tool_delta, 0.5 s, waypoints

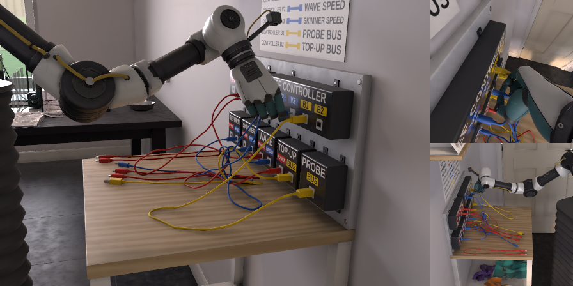R 137 186 900, 41 85 32, 25 24 -94, 1, tips 18 35 106, 19 56 108, 7 45 62, -10 42 56, -22 41 51. Base. Camera 373, 0 26 97, 100 -1 0

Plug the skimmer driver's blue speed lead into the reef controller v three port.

R503499500500500500499t502519488i505481487m500500500r500500500l501499501
